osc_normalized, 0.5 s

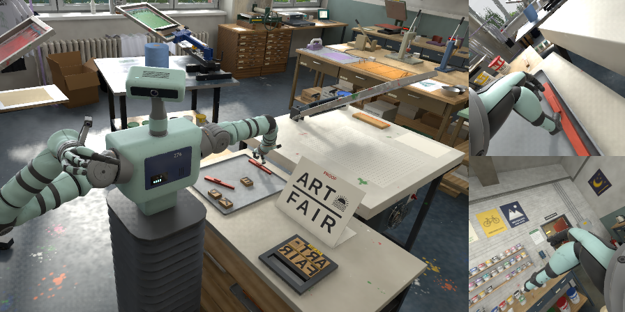R 394 -345 678, 88 48 3, 44 -82 35, 81, tips 13 -10 103, 18 89 104, 3 90 105. L -215 757 40, 0 17 -99, 100 -3 0, 33, tips 13 -7 96, 13 -69 92, 5 -36 63. Base. Camera 1043 -560 1083, -65 58 -49, 63 77 9

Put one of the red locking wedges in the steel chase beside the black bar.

[0.000, 0.000, 0.000, 0.000, 0.000, 0.000, -1.00, 0.000, 0.000, 0.000, 0.000, 0.000, 0.000, 0.000, 0.000, 0.000, -0.002, 0.001, -0.024, 0.000, 0.000, 0.000, 0.20, 0.001, -0.008, -0.014, 0.001, -0.001, 0.000, 0.003, 0.000, 0.000, 0.000, 0.000, 0.000]
